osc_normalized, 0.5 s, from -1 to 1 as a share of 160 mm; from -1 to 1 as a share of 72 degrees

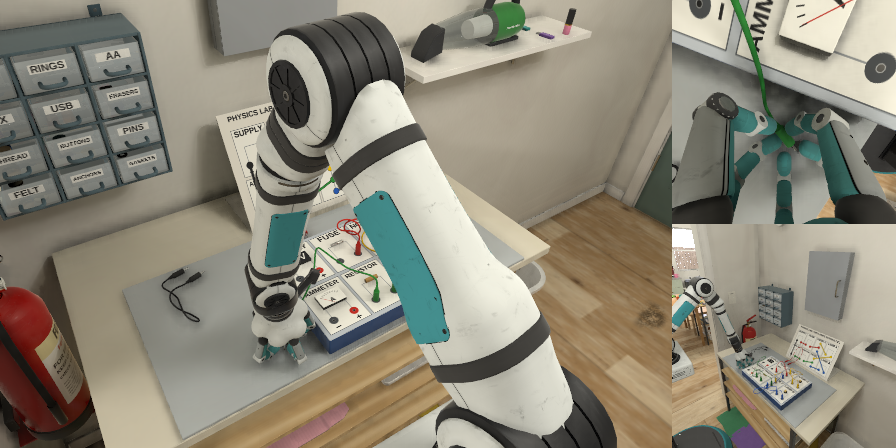R 537 16 16, 24 -16 -96, -80 52 -29, 37, tips 0 -27 133, 15 -5 140, 15 21 133, -15 21 133, -10 -3 138. Base. Camera -35 255 811, 66 -41 -63, -52 -85 1

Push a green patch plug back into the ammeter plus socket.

[-0.002, -0.002, -0.005, 0.000, 0.000, 0.000, 0.54, 0.000, 0.000, 0.000, -0.006, 0.004, 0.000, 0.000, 0.000, 0.000, 0.000, 0.000, 0.000, 0.000, 0.000, 0.000, 0.000, 0.000, 0.000]
